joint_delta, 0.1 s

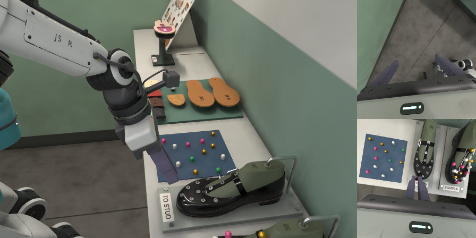R joints 34 141 -61 139 88 -38 59, 244 -522 85, 28 -24 -93, -65 -76 0, 10. L joints -43 123 35 78 116 -83 8, 484 471 139, 0 0 -100, 0 -100 0, 128. Torso joints 282. Camera -99 -832 522, 64 54 -55, 64 -76 0

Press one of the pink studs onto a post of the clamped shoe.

R576516427504452497473490 L501501500500500499501500 T499
